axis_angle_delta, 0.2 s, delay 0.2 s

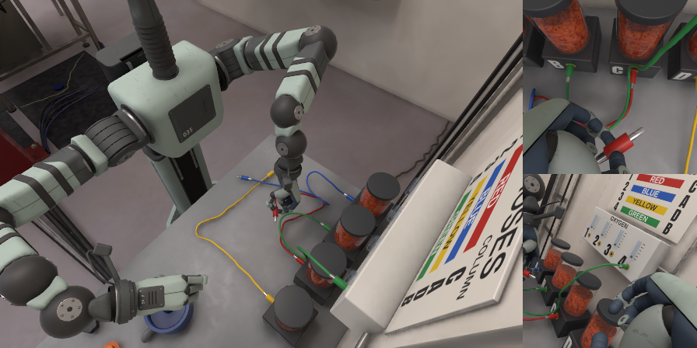R 470 -301 283, -2 52 -85, 76 56 33, 13, tips 14 21 90, 14 58 91, 5 37 62, -8 34 55. L 460 -49 168, -24 -70 -68, -56 -47 68, 2, tips 14 -28 90, 16 -48 92, 6 -38 53, -8 -36 47. Base. Camera 675 -316 861, -38 40 -83, 75 66 -3

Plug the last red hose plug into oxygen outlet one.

right position: 0.0 0.0 0.0; gripper: 1.4; thumb: 0.0 0.0 0.0; index: -0.1 0.0 0.0; middle: 0.0 0.0 0.0; ring: 0.0 0.0 0.0
left position: 3.9 5.8 4.7; rotation: -0.38 0.39 0.84 31.6; gripper: 0.0; thumb: 0.2 -1.6 -0.8; index: 0.4 1.5 -1.0; middle: 0.0 0.0 0.0; ring: 0.0 0.0 0.0
base: 0.0 0.0 0.0
